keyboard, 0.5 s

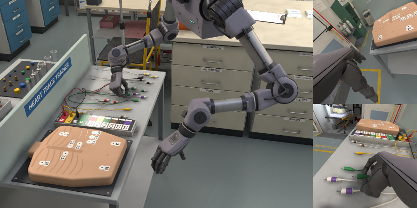R -169 1030 1609, 47 88 -10, -38 10 -92, 1, tips 14 34 109, 22 54 109, 5 45 63, -12 43 56, -28 40 51. L 40 904 961, 0 100 0, 92 0 39, 96, tips 15 12 123, 26 -105 124, 5 -106 125, -16 -106 122, -40 -102 103. Base. Camera 1044, 0 56 83, 100 1 0

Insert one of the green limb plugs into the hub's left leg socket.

R> r12 x1 thumb 0 -1 1 index 0 1 1 ring 0 1 -1
